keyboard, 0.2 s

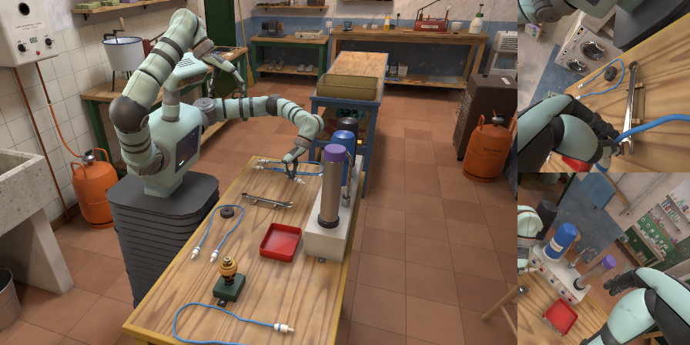R -99 317 1005, 0 100 0, 95 0 -30, 81, tips 13 -10 103, 18 89 104, 3 90 105. L 110 690 1150, 10 98 -19, 87 0 49, 1, tips 14 -29 105, 21 -43 106, 6 -43 107. Base. Camera 1662, -1 50 86, 100 2 0

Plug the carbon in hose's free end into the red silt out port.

L> d5 f14 s11 k1 q8 l1 x1
